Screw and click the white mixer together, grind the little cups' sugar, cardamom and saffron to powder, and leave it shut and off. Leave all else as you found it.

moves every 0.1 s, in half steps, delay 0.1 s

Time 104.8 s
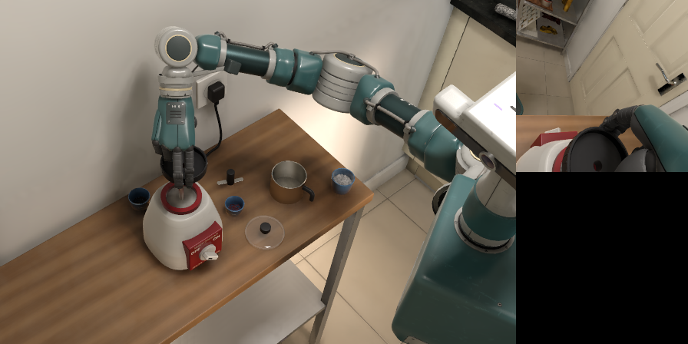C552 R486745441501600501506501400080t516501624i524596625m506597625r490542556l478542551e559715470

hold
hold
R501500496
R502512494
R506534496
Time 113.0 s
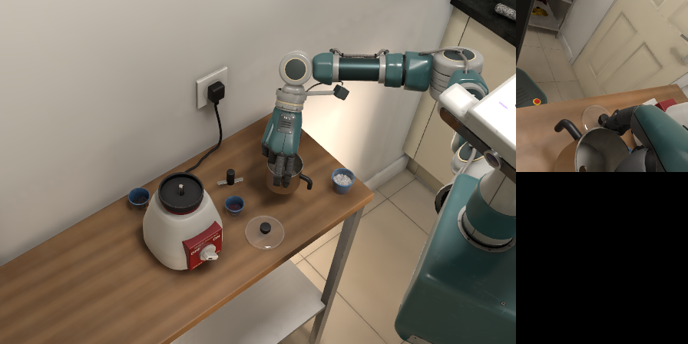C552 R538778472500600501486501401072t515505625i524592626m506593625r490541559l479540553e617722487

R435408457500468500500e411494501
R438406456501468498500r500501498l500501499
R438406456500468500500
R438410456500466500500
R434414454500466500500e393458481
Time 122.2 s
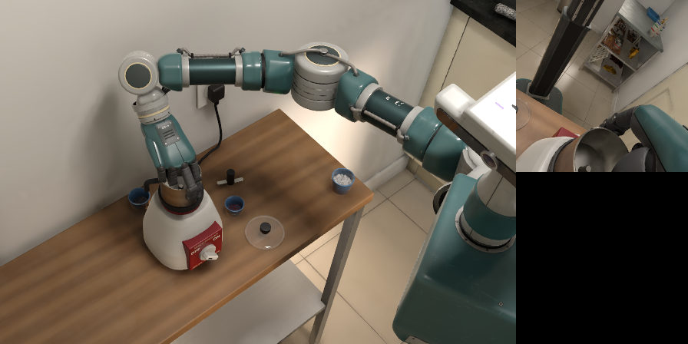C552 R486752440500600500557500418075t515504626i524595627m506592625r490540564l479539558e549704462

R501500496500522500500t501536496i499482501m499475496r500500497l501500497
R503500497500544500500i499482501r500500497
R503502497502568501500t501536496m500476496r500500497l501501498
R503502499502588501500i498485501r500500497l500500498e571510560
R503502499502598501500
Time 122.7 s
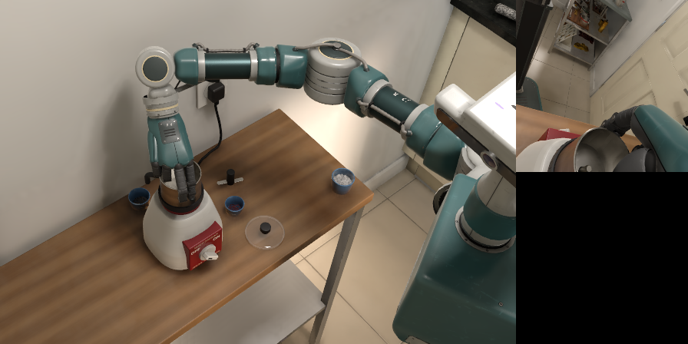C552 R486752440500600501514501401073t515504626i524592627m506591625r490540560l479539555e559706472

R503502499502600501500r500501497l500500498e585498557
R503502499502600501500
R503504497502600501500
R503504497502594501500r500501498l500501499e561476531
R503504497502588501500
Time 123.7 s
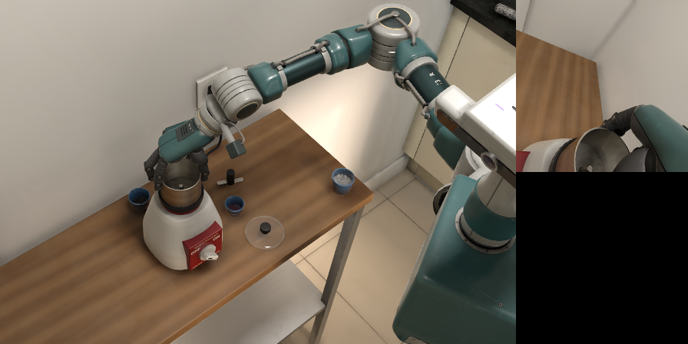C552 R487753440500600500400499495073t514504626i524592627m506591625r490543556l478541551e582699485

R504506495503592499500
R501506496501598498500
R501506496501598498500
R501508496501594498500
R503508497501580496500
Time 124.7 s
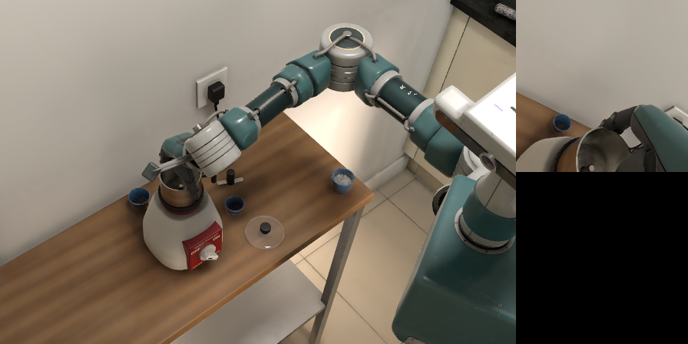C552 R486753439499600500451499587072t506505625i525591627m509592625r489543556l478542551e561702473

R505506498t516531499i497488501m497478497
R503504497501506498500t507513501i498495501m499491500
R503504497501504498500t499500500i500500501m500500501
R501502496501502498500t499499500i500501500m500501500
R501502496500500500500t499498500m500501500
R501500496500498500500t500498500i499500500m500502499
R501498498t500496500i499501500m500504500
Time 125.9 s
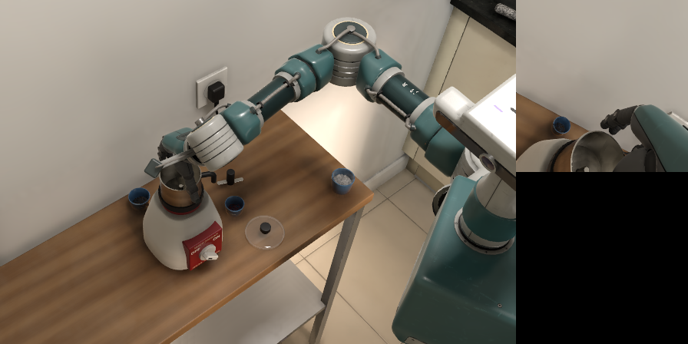C552 R486746439499600501447499585096t515488623i523606624m507606625r490541561l478539557e561698473

R501470496t500503501
R499484497t499505500i500494500m500495500r500500502l500500501
R499490497t499507500i500494500m500493500
R501494496t500512500i500494500m500488500
R501494496t500506500i500494500m500488500
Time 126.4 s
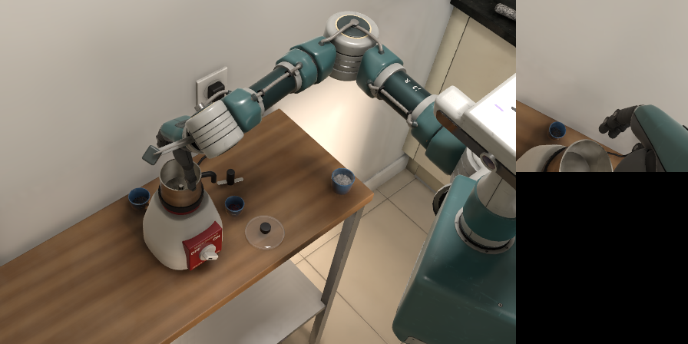C552 R486742439499600501447499585082t515499624i523595625m506597625r490540566l479539560e561696473

R501494496t500508500i500490500m500488500
Rt500507500i500489500m500495500
R503496499t500512500i500488500m500492500
R503496499500498500500t500511500i500495500m500494500
R506496507500496500500t500510500i500495500m500490500
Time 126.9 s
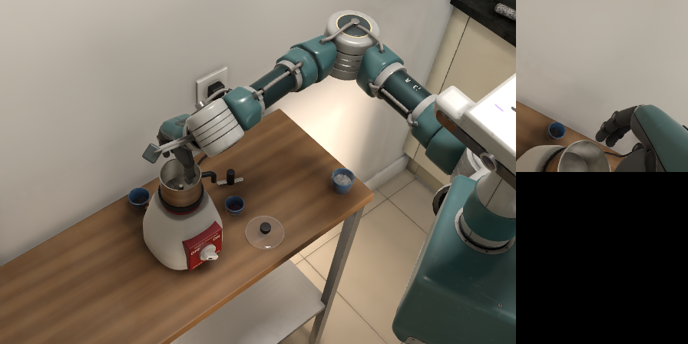C552 R486741439499600501447499585054t515513625i523581625m506583625r490540566l479539560e561695474

R513496516500492500500t500503500i500495500m500495500
R529496542500482500500t500502500m500495500
R544498567500472500500t500505499m500497499r500500499
R559500590500464500500t500499500m500499500r499500500e621502559
R563502600500458500500t500504500i500497500m500498500e638500553
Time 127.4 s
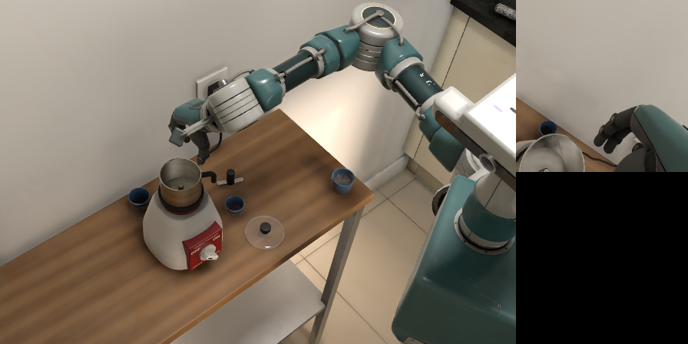C552 R495740454499600501431499573041t515519624i523576625m506575625r490540566l479539560e580696484

R559528590500454500500t500499500i500499500m500500501
R548562573500454500500
R536592555501454498500t500499500
R528608543501454498500
R525616536500454500500
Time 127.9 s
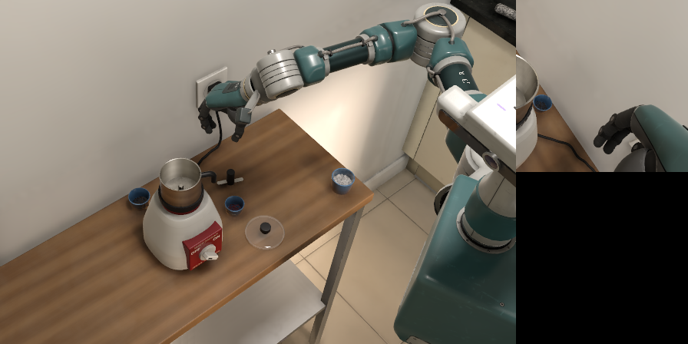C552 R507759473501600500407501538041t515518624i523575625m506575626r490540566l478539560e608703490

R523612533499458502500e535522499
R519590527499466502500
R514564519501476503500
R510536508502486501500
R504512501
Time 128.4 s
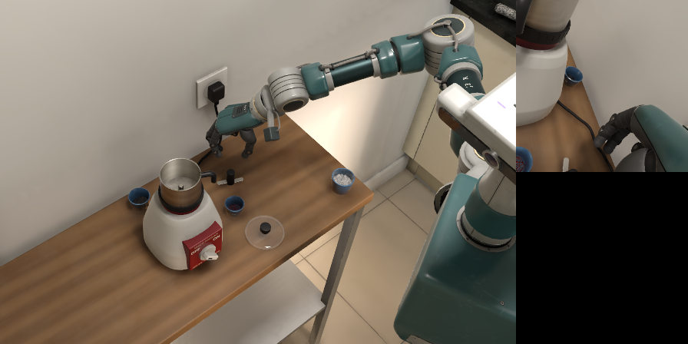C552 R511780480500600501401500511042t515518624i523575625m506575626r490540566l478539560e613707490

hold
hold
R501524496t500502500i500498500m500498500
R502552494t500503500i500499500m500498499
R502564494t500508499i500496500m500495499r501500498l500500499
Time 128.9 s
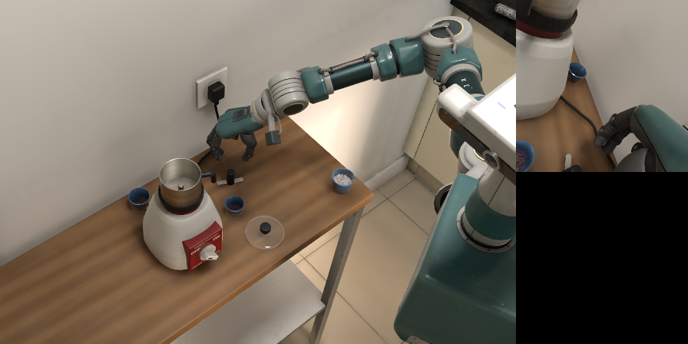C552 R511785480500600501401500511039t515520624i523574625m506574626r490540566l478539560e612709490

R501560496t500504500i500496500m500495500r501500500l501500500
R501550496500500500500t500504500i500495500
R501538496t500502500i500495500m500496500r500500501
R501520496t500503500i500495500m500495500
R503506497t500503500i500495500m500495500
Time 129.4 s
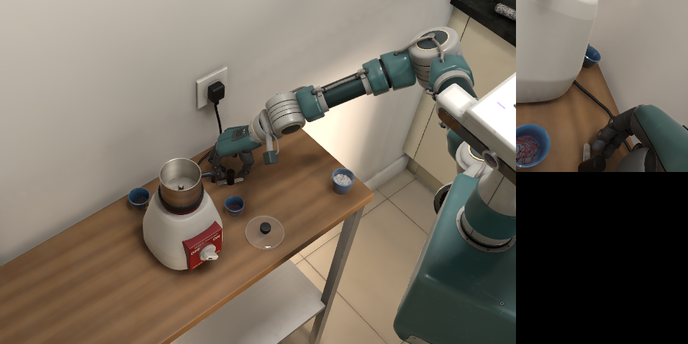C552 R511797480500600501401500510026t515526624i523567625m506567625r490540566l479539560e609714489

R501500496t500503500i500495500m500495500
Rt500503500i500495500m500495500
Rt500503500i500495500m500495500
Rt500504500i500495500m500495500
Ri500494500m500495500
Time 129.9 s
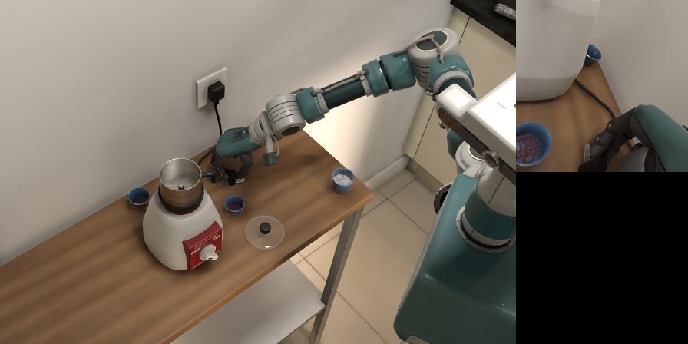C552 R511798480500600501401500511015t515530624i523560626m506560626r490540566l479539560e609714489

Rt500499500i500494500m500494500
R501494496t500504499i500498499m500498499
R501474496t501512497i499497498m500496498r500500498l500500498
R500448496t502520494i499495497m500495496r500500497l500500497
R496424490500496500500i498493497m499493496e509466506
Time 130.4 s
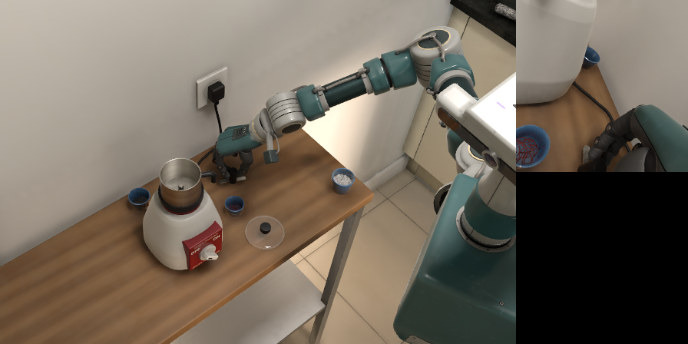C552 R511792480500600500401500511011t516531624i524558625m507558626r490540564l479539558e611712489

R490410481500490500500t501517495i498491497m499491496r500500497l501500497
R486394475500486500500r500500497
R484384470501486498500l501501498
R481380467501484498500r500500497l500500498
R481380467500484500500
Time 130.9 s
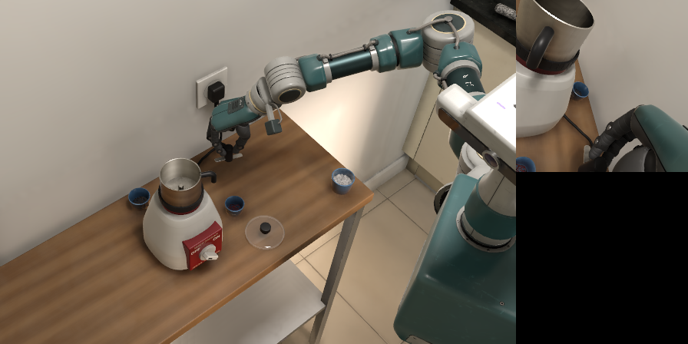C552 R507764474500600501400500499011t515532624i523557625m506558625r491540561l479539554e611703490

R481378467500484500500m500492496r500500497l500500498e484464502
R480382464500482500500e475462499
R474398453500468500500e460470497
R466422439498452499500r499501499l500501499e442482494
R455456424498432499500e423490489
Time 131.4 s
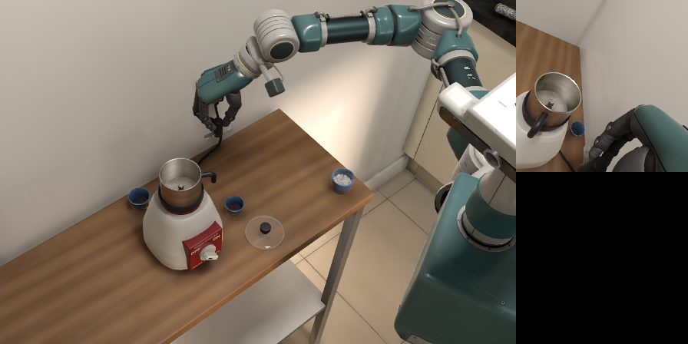C552 R501736463500600501404501473011t515532624i523557625m506558625r491540558l479540552e602695490

R448482415500418500500
R449496413500418500500r500501499l500501499
R454498420500424500500
R467498437499442502500
R478498457499460502500r500502499l500501500
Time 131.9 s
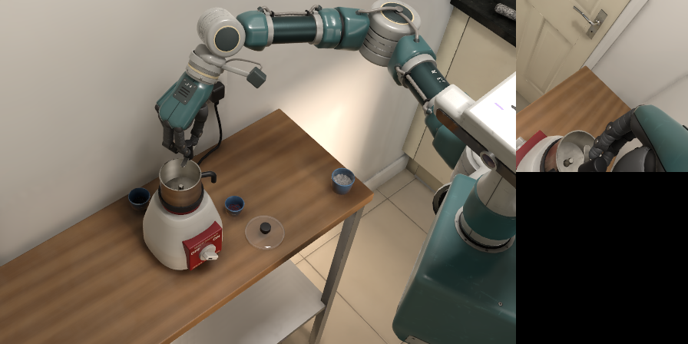C552 R488734442500600501442501418011t515532624i523557625m506558625r490541557l478541551e577697483

R491498479500480500500
hold
hold
hold
hold
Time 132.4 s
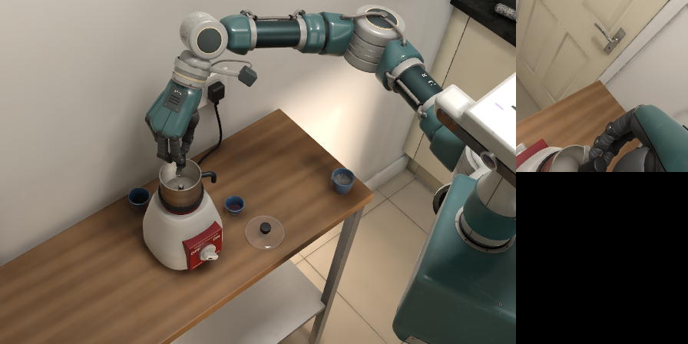C552 R487734440500600501450501413011t515532624i523557625m506558625r490543556l478542551e574697481

R500520496499500502500
R500542496499500504500
R500554496498500506500e511526504
R500552496498500506500e507522503
R502544494500500504500
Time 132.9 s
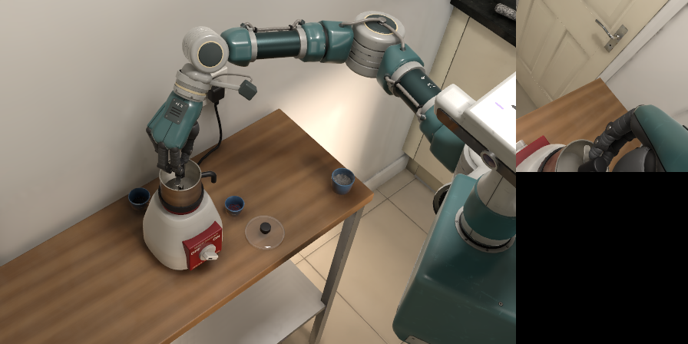C552 R486744440497600499450498413011t515532624i523557625m506558625r490543556l478542551e575702482

R502536494t501513496i499493498m500494497
R500528496t500504499i500498499m500498499
R501524498t500499500i500501500m500501500
R501512498t500499500i500501500m500501500
Rt500499500i499502500m500502500
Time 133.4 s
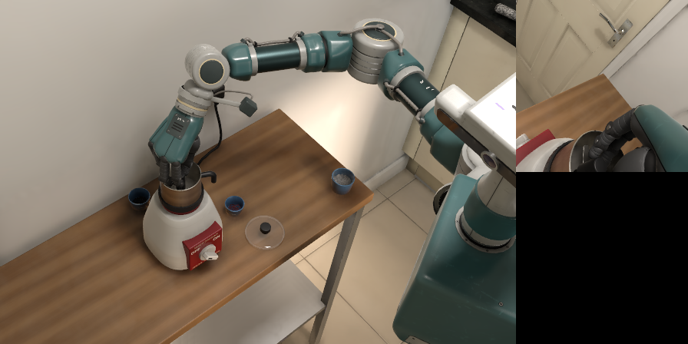C552 R486751440496600499450498413014t515529624i524559626m506558625r490543556l478542551e576705482

Rt500498500i500503500m500503500
Rt500497500i500504500m500505500
Ri500503500m500506501
R500498496m500507501
R500492496t500501500m500508502
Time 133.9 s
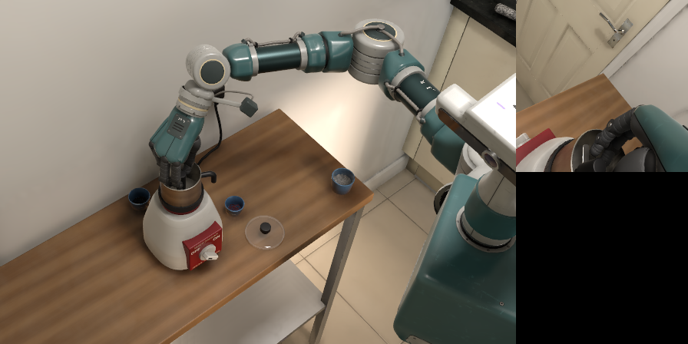C552 R486751440496600499450497413019t515526624i523563626m506559624r490543556l478542551e576705482

R500482494t500502500
R500470496501500496500m500508502
R503466499503500493500t500504500i500497500m500501501r500498510l501497508
R503478499503500493500t500506500i500495500m500495500
Ri500495500
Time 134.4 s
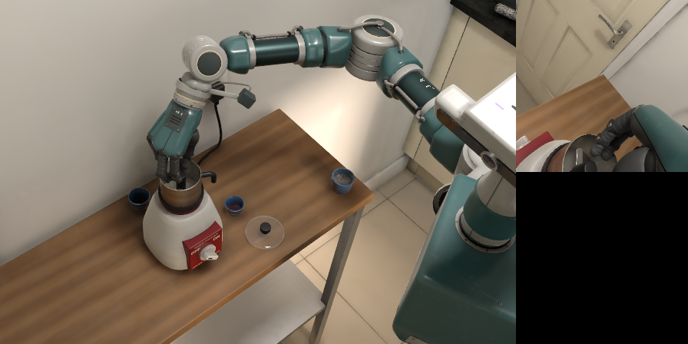C552 R486746440500600501450501413016t515530624i523560626m506563626r490541563l479539557e574703481

R503502499t500505500i500494500m500494500
Rt500505500i500494500m500494500l500500501
R501504496t500505500i500494500m500494500
R501506496t500505500i500495500m500494500
R501514496t500505500m500494500
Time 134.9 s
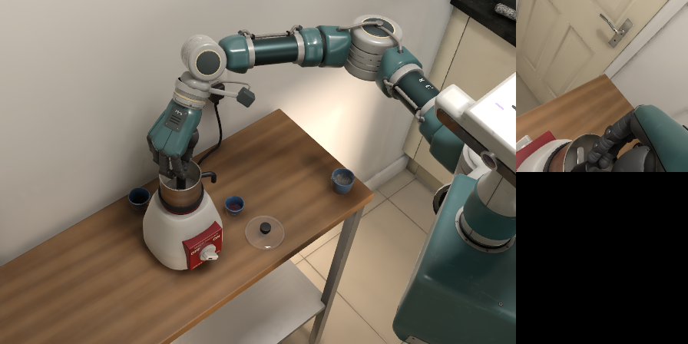C552 R486747440500600501450501413000t515538625i524552626m506554626r490541566l479539560e574703481

R501524498t500505500m500496500
R503532499500500500500t500503499i500497499m500499500e498508499
R503540497t500508497i499496498m500498499r500500499l500500499
R503546499t500511496i498494497m499496498r500500497l501500497
R502550501t501516493i497491496m499493496
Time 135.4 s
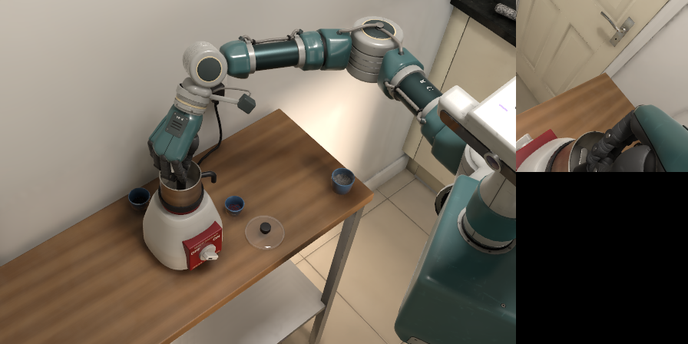C552 R487751440499600500450500414000t516543624i524551626m506550624r490541565l479539559e574704481

R502544501t501516494i497488496m499492497r500500497
R500544500r500500497l501500497
Rm500493497
Ri497491496m500494497r500500497
R501540498t501513495i497494497m500495497r500500497l500500498
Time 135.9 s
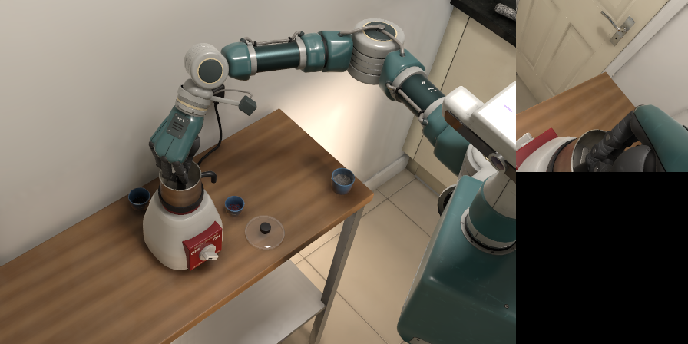C552 R487751440499600501450500414000t516544623i525550626m506548624r490540561l480539555e574705481

R501518498t500511496
R501492496t501514494i497492496
R503462499t500509496i498494497m499498498r500500501l500500501
R510436502t499501499i499499499m500502500r500499503l500500503
R524444505498500499500t499490501i500508500m500511501r500500506l500499504
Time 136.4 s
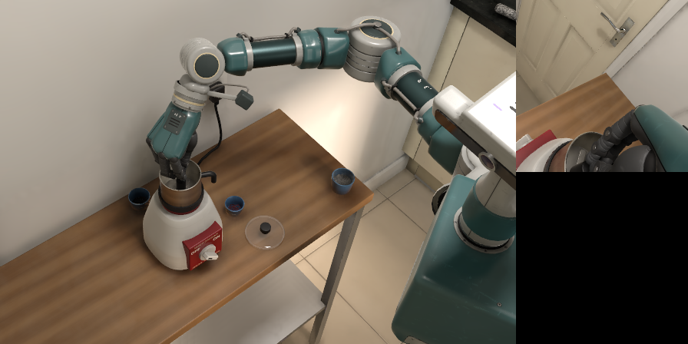C552 R487745440501600501450501413000t516544623i524551625m506550624r491540560l479539554e575702482

R533468509497500497500t499494501i500504500m500506501l500501504e522484511
R533488513498502495500t499490501i501508500m500510501l500501503
R531496514498502495500t500496500i499503500m500503500r500500502l500501503
R532500513498500495500t500492500i499508500m500507500
R533500513498500495500t500497500i499503500m500502500
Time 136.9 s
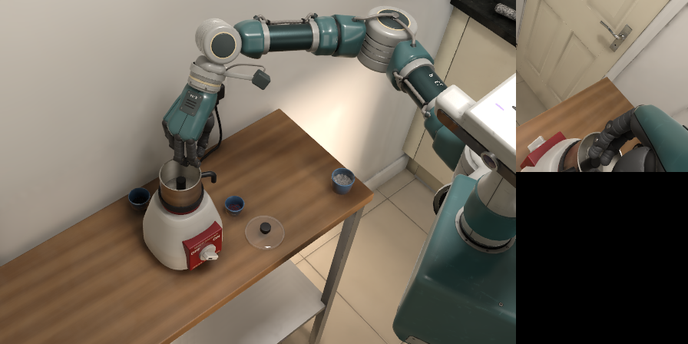C552 R495740444504600498449501414011t515534624i524560625m506560625r491540565l479539559e582700485

R533500513498500495500t500493500i500507500m500507500
R533500513498500495500t500497500i500503500m500503500
R533500513497500497500t500492500i500508500m500508500
R533500513497502497500t500497500i500503500m500502500
R535500514498502495500t500492500i500507500m500507500
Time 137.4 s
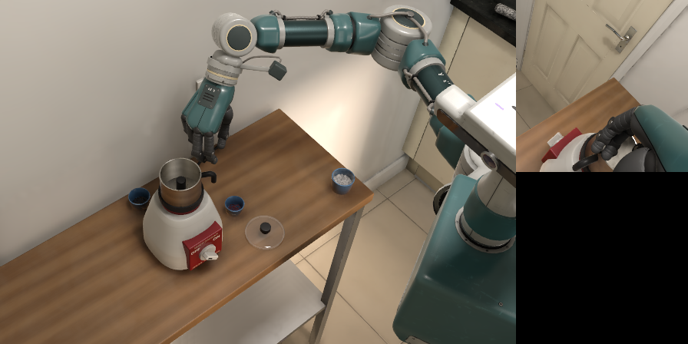C552 R504740449508600496449500414028t515526624i524568625m506568625r491540566l479539560e590701487

R540502518497500492500t500497500i500502500m500502500
R557512525495500491500t500492500i500507500m500508500e548500510
R573524533494502489500t500489500i500511500m500511500
R584542542493502486500t500484500i500516500m500516500
R590558544493502486500t500484500i500516500m500515500
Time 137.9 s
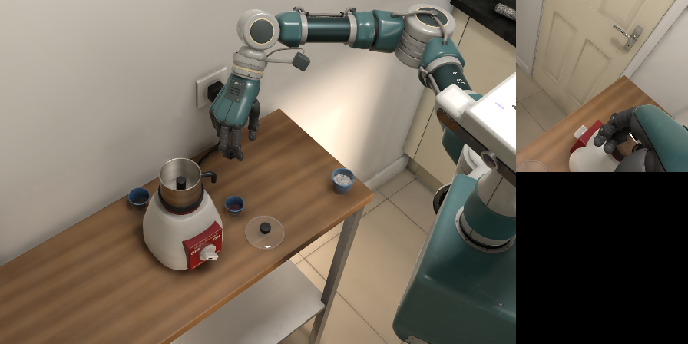C552 R521746457517598490448501415052t515513624i524581625m506581625r491540566l479539560e604702490

R592566545491502486500m500510500
R593566543491502484500
R592566545491502484500
R590566544491502486500
R592568545491502486500
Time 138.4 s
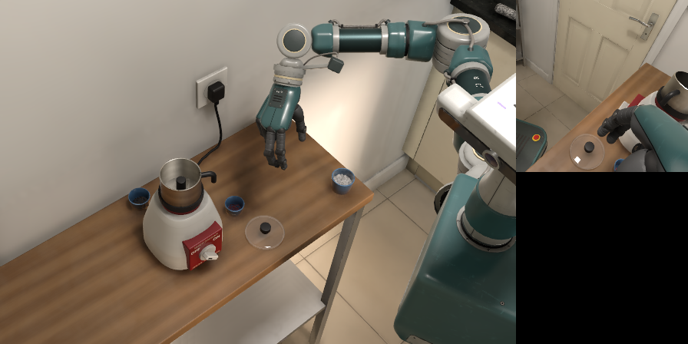C552 R546764470529594481446500416073t515503624i524591625m506591625r491540566l479539560e621706490

R590568544491502484500
R590566544493502484500
R585562540493502486500e523498496
R569548532494502489500e512500498
R547532523497502492500
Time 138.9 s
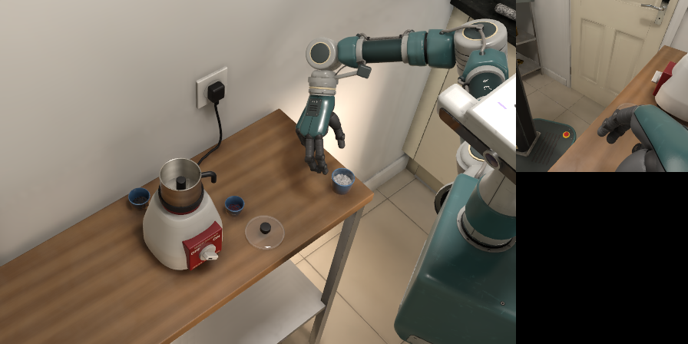C552 R569780481540588473444500417073t515502624i524591625m506591625r491540566l479539560e629707488

R526518510498500495500
hold
hold
hold
hold
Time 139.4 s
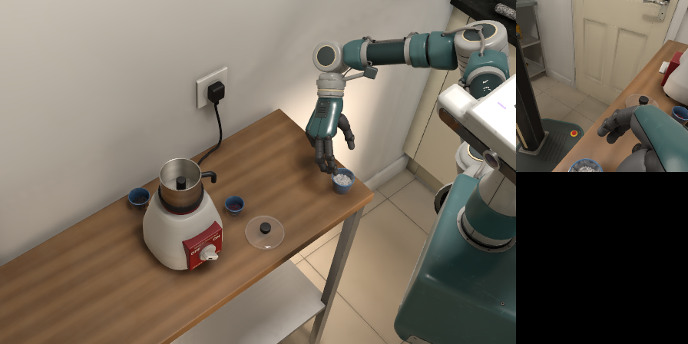C552 R572782483542586472444501417073t515502624i524591625m506591625r491540566l479539560e629708488

hold
R507526494t500505500i500499500m500499500
R512552492t501509501i500496501m500497500r499500499l500500499
R514560491t500503500i500499500m500499500r499500501l500499500
R512552492t500507500i500496500m500496500r500500499l500500499
R510544491t500501500i500500499m500498500r500500501l501500500
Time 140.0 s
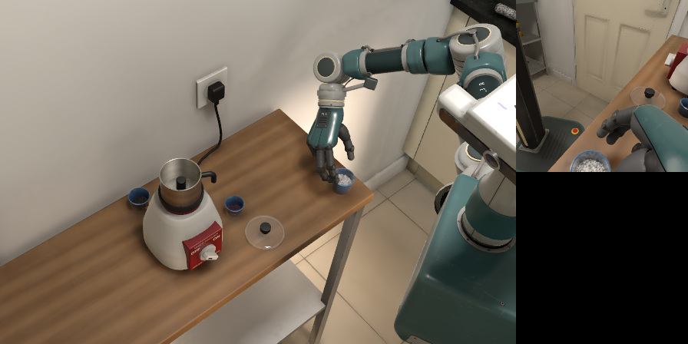C552 R574793482542586472444501417066t515508624i524589626m506589625r490540566l478539560e627711488

R509536493t500505500i500496500m500495500
R504520495t500504500i500495500m500495500
R501506496i500494500m500495500
Rt500504500i500495500m500495500
Rt500504500i500495500m500495500
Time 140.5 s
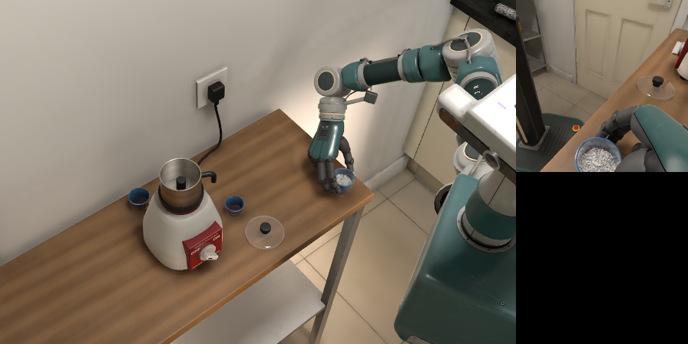C552 R575799481542586472444501417053t515514624i524583625m506582625r490540566l479539559e626713488

Ri500495500m500495500
Rt500503500i500495500m500495500
Rt500501500i500499500m500499500
Rt500509499i500497500m500497499r500501499l500500499
Rt501517497i499494499m500493498r500500497l500500497
Rt501521496i499491499m500491498
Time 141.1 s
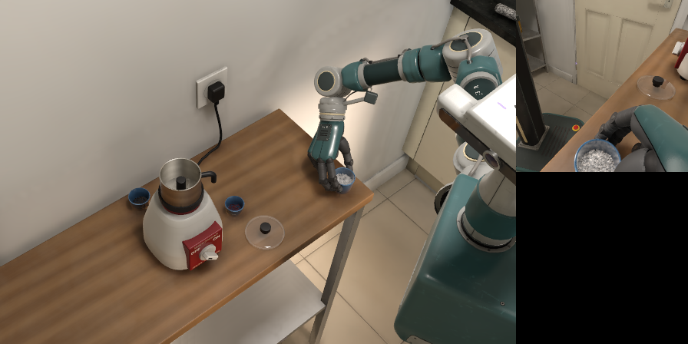C552 R575799481542586472444501417046t515517624i524578625m506578625r490540565l479539558e626713488

R501496498r500500497
R501478496t501520496i499489498m500489497r500500497l501500498
R497456497l501501498
R480444490500506500500r500500497l501501498
R458440486500510500500t502520496i499490499r500500497l500500498
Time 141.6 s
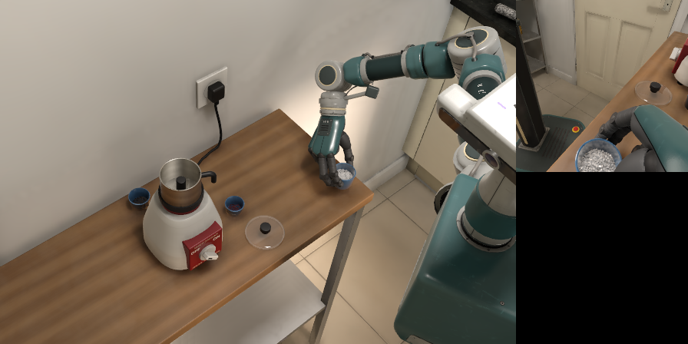C552 R574792480542586472443501418044t515518624i524577625m507578625r490540561l479540555e629710488

R437438479500514500500
R424438474500518500500r500501497l500500498
R420438473500520500500e479488505
R422436473500518500500
R422436473502518501500r499501499l500501499
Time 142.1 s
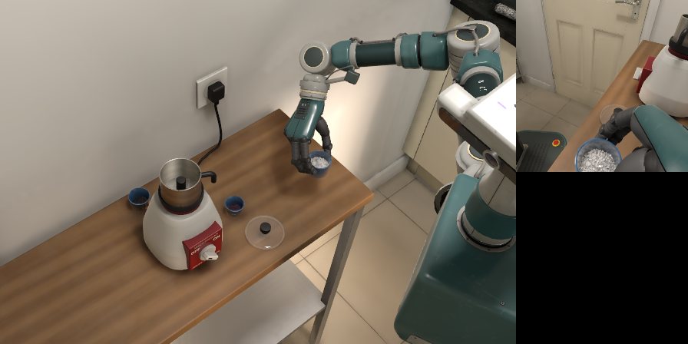C552 R554775474537586466431501428044t515518624i524577625m507578625r490541557l479540552e624708489

R422436473502520501500
R420436475499520502500
R420436475499518502500r500502499l500501499
R422436473500518500500
R422436473500520500500
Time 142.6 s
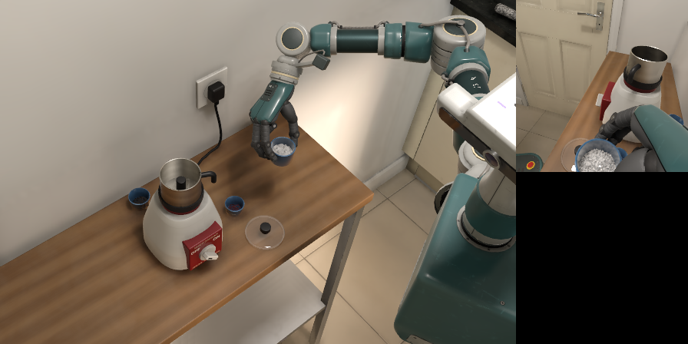C552 R532758468530587460419501441044t515518624i524577625m507578625r490543556l478542551e615706490

R423436472500520500500e456482502
R422436473502520501500
R422436473502518501500
R420440473499518502500
R417448471499520502500
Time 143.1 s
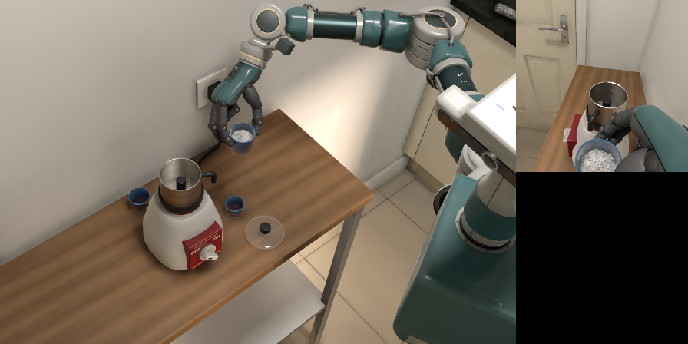C552 R511742461523587456410501456044t515518624i524577625m507578625r490543556l478542551e602702490

R413460470500520500500
R407476468502518501500
R407488468502518501500e426490481
R422494473499516502500e438490482
R445496480499512502500
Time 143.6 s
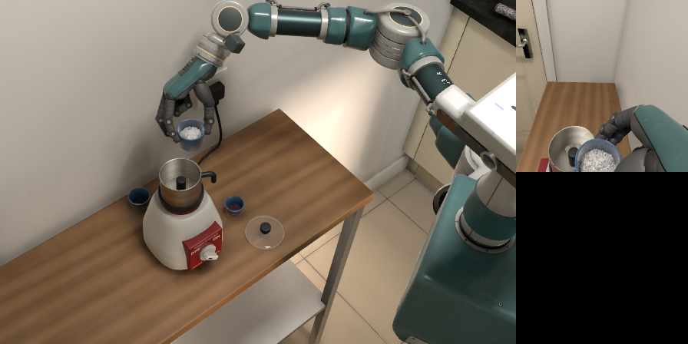C552 R486736454515587452404501471044t515518624i524577625m507578625r490543556l478542551e584699486

R473498487
R494498493502502501500t503520496m499490498
hold
hold
R502500494521500506500
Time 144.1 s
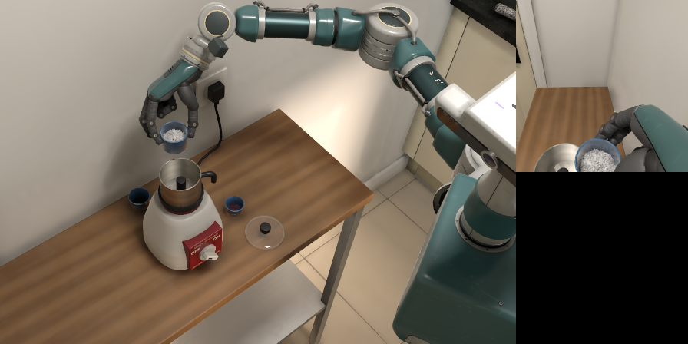C552 R483736453513587452403501474044t516518624i524578625m506577625r490543556l478542551e581698485

R503500493542500513500
R505496487560500517500
R507496483570500519500
R506496481574500519500
R506498481574500519500
